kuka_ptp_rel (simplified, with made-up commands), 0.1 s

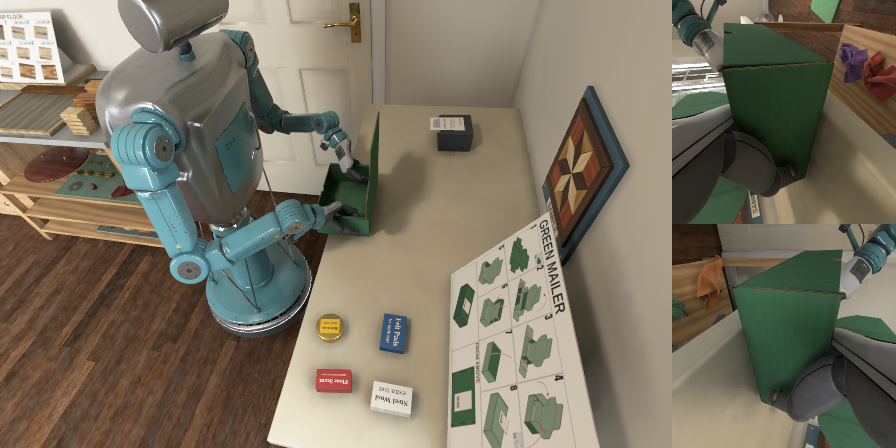R joints 11 18 -23 116 33 -52 -79, 493 -91 769, 75 -1 -66, 1 100 0, 5, tips 15 38 122, 21 57 124, 4 58 124. L joints 5 19 -15 119 34 -52 -81, 484 139 766, 74 8 -67, -11 99 0, 4, tips 14 -38 123, 22 -56 124, 4 -58 124. Torso joints 240. Base. Camera 666 -751 1561, -22 63 -74, 97 23 -10

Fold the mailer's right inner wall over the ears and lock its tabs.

R: PTP_REL {A1 -0.11, A2 -0.09, A3 -0.05, A4 -0.48, A5 0.02, A6 0.82, A7 -0.29}
R: GRIP(0.0)
R: SET_thumb({thumb_x -0.3, thumb_y -1.4, thumb_z 1.0})
L: GRIP(0.5)
